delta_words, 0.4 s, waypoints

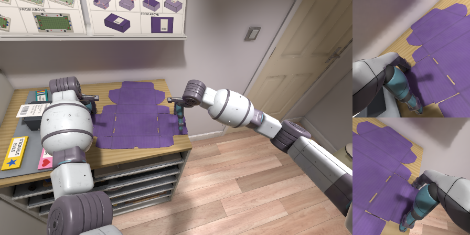R 114 713 625, 3 97 -23, -11 23 97, 119, tips 21 -14 152, 30 128 154, 6 132 154. L -324 713 573, 2 97 -23, 13 -23 -96, 119, tips 21 14 152, 30 -129 153, 6 -132 154. Base. Camera 1630, 11 74 66, 99 -14 0

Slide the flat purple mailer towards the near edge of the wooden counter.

R right 12 down 1 near 38 tipnear 1 ccw 4t500500500i500501500m499496501 L right 19 down 3 near 62 tipnear 1 ccw 3t500500500i500500500m501503500 B500500500
